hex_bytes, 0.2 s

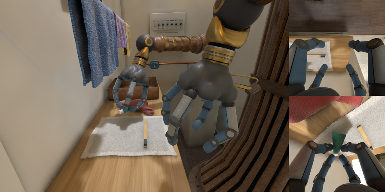R -88 263 557, -33 86 -38, 14 -36 -92, 31, tips 0 -28 178, 25 3 177, 0 22 175, -22 0 176. L 101 223 315, -26 96 0, 67 19 -71, 99, tips 0 60 179, 60 0 179, 0 -59 179, -59 0 179. Base. Camera 1202, -1 36 93, 100 3 0

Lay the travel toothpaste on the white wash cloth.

8698B38387AE8696D3DC68008008008008008008008008008008008008008008008008008007DC800800800800800800800800800800800800800800800
